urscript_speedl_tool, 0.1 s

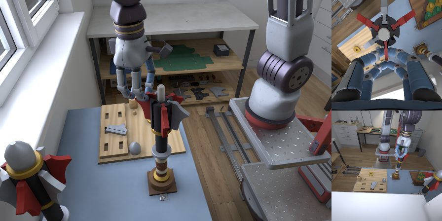R -63 338 482, 6 100 1, -35 3 -94, 2, tips 18 -10 145, 18 8 145, -18 7 146, -18 -3 146. Base. Camera 686, 0 63 78, 100 -1 0

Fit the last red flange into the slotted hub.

speedl(in_tool([-0.003, -0.001, 0.029, 0.00, 0.00, 0.00]), a=5)
rq_move(255)
set_thumb([0.000, 0.000, 0.000])
set_index([0.000, 0.000, 0.000])
set_middle([0.000, 0.000, 0.000])
set_ring([0.000, 0.000, 0.000])
set_base([0.000, 0.000, 0.00])
